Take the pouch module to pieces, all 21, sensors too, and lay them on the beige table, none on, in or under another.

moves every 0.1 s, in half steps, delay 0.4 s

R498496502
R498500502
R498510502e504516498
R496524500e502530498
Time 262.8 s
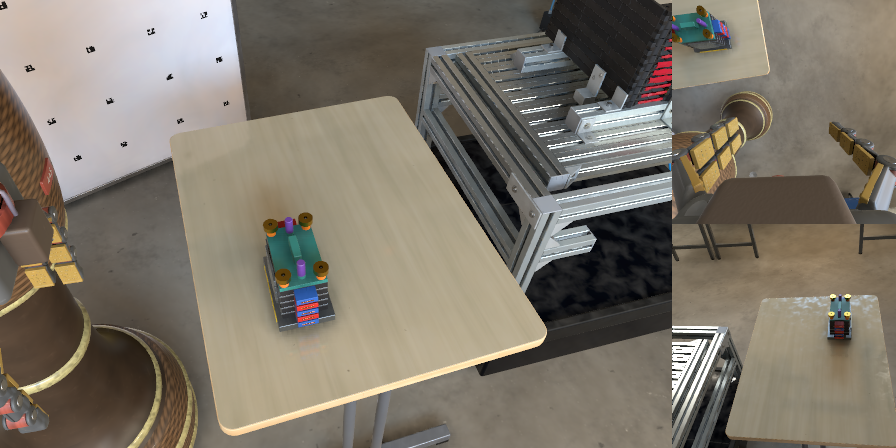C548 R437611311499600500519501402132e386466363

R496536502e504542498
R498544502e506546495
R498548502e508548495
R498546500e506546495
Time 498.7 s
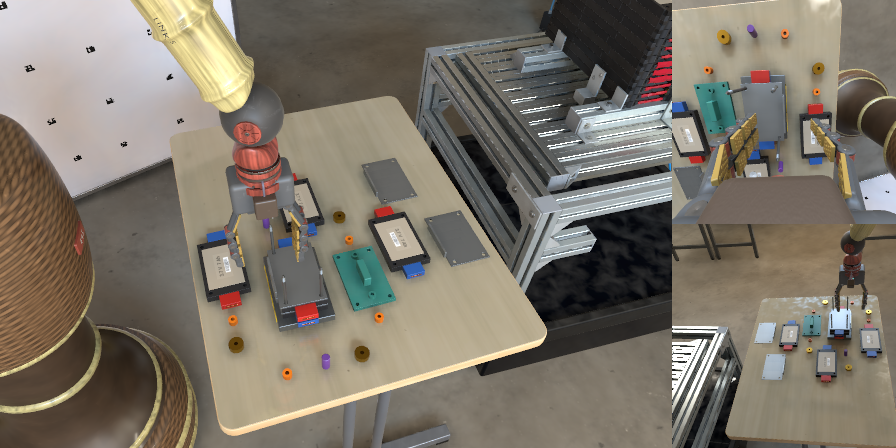C548 R474684394499600500403499475077e421526398

hold
hold
hold
hold
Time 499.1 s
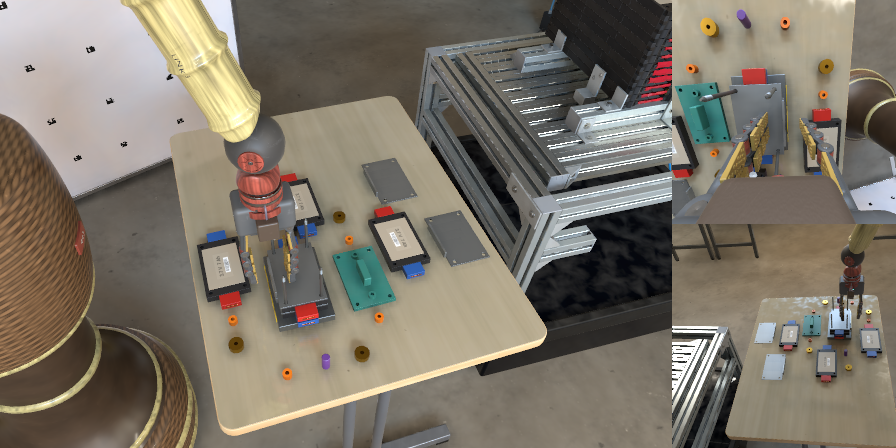C548 R474693394500600500403500475042e425531398

hold
R498498500500500500480
hold
hold
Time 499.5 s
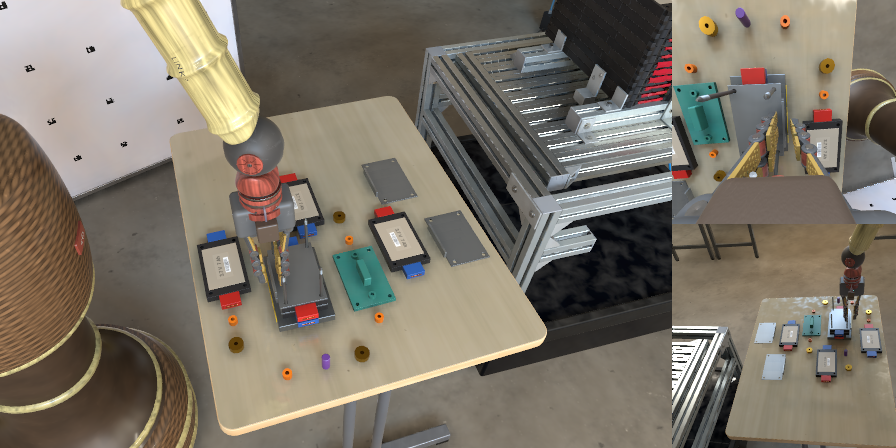C548 R474693394500600500403500475020e425530398

hold
hold
hold
hold
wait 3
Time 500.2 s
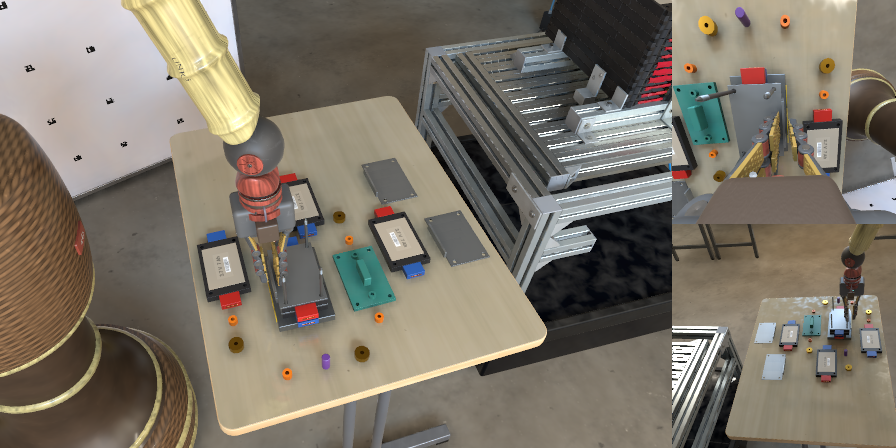C548 R474693394500600500403500475006e425531398

hold
hold
R498488498
R498472498
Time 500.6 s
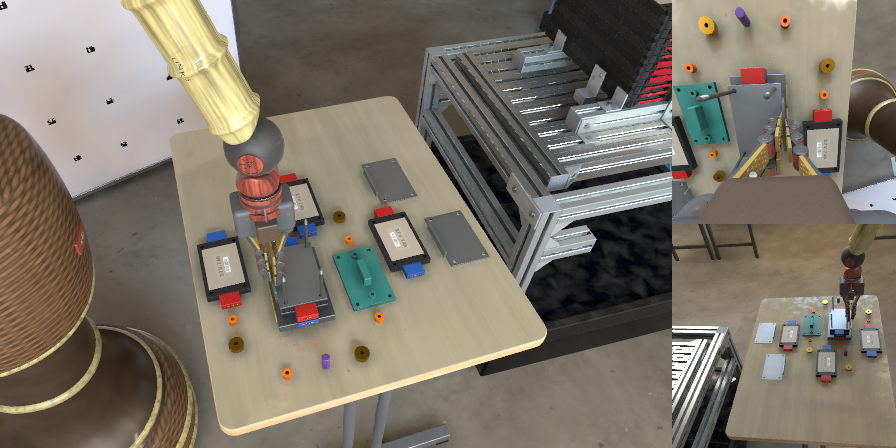C548 R474693394500600500403500475003e425531398

R498450500
R498432500
R498418500
R498410500
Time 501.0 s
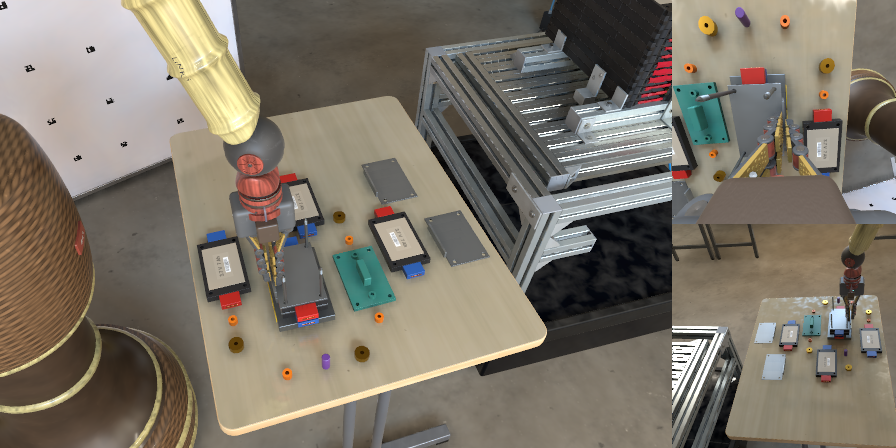C548 R474692394500600500403500475003e423529398

R512416497
R539434492
R571456486
R597480482
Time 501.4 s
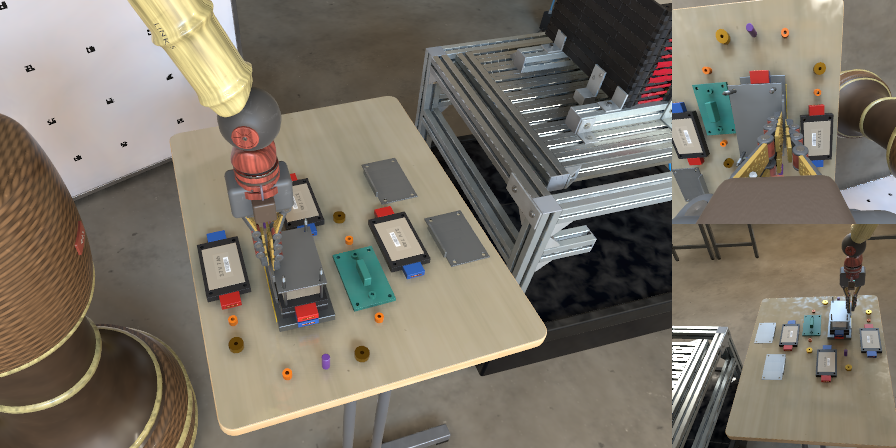C548 R474677394500600499403500475003e414518398

R608494478500498500500
R608500476
R604508477500498496500
R600522479500496496500
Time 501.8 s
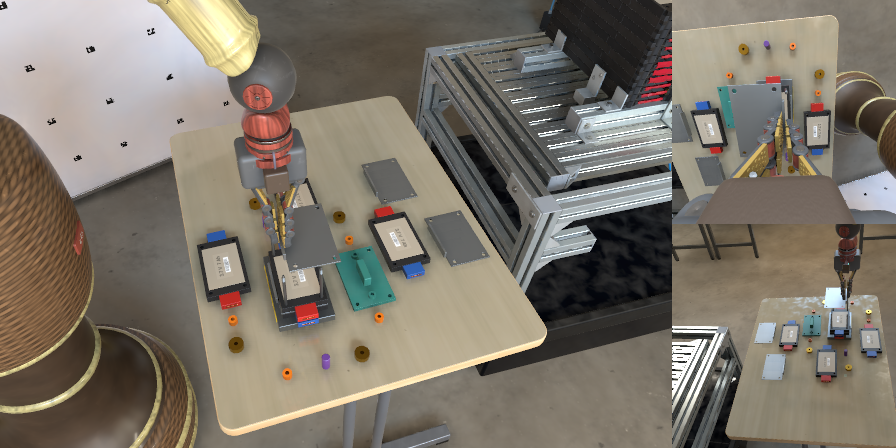C548 R485665392500600500403499475003e417518397

R595542482
R589558482
R583568483500498496500
R579572483
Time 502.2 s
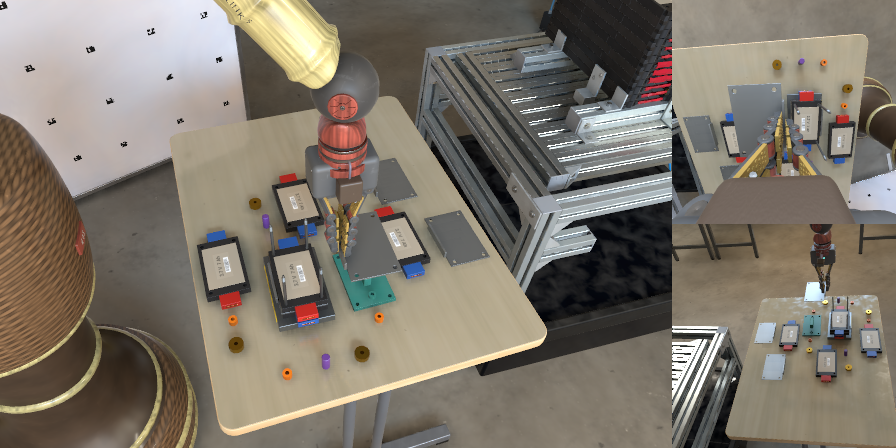C548 R508667387499600500404499473003e431530394

R565578487500498496500
R547584491
R528582497
R510570499
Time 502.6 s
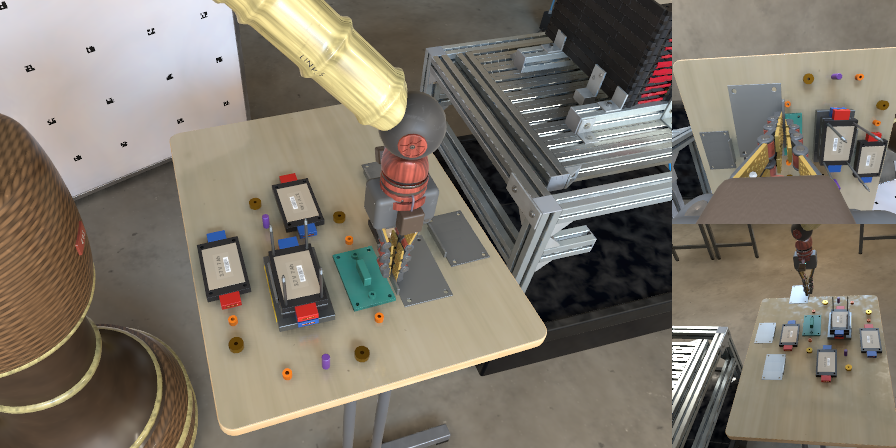C548 R528680383498600500404498472003e445551392

R500550502
R496530502
R496514502
hold
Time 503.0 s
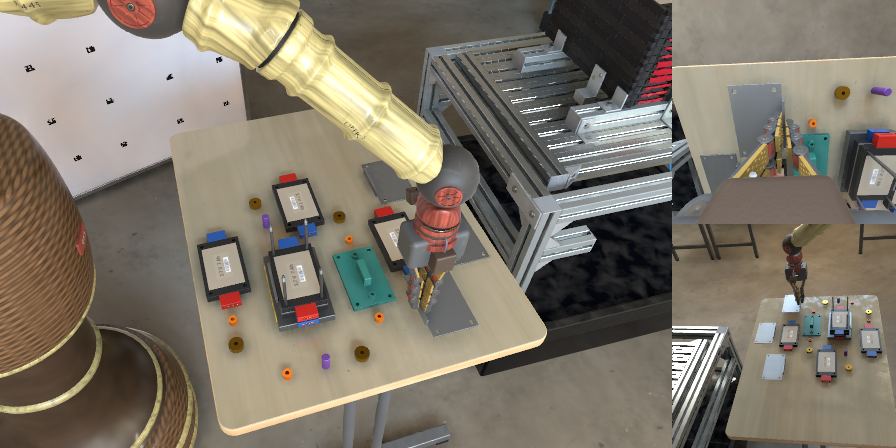C548 R538699381498600500404498471003e452569391

hold
hold
hold
hold
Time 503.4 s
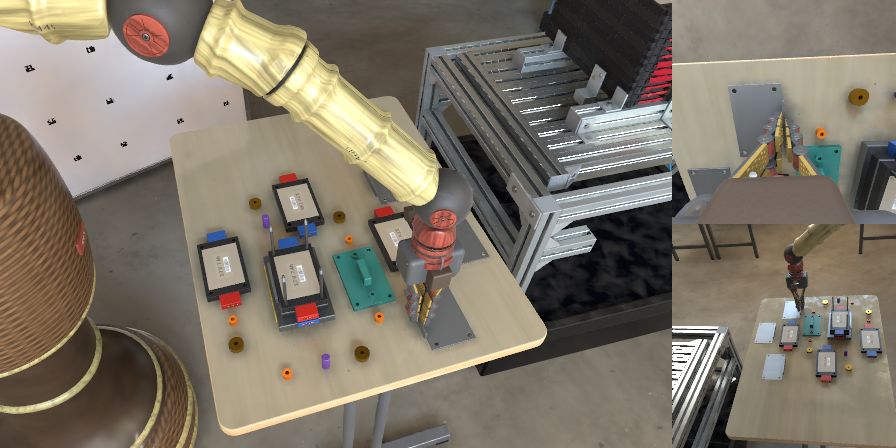C548 R537705381500600500404500471003e453572391

R498498502
hold
hold
R496498502500500500510
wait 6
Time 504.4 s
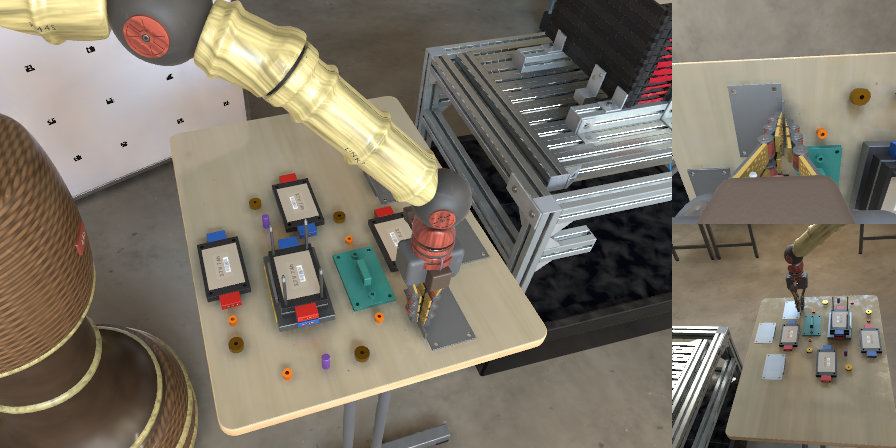C548 R537706381500600500404500471005e453573391

hold
hold
R498474502500500500540
R496448502500500500540
R494418503500500498540
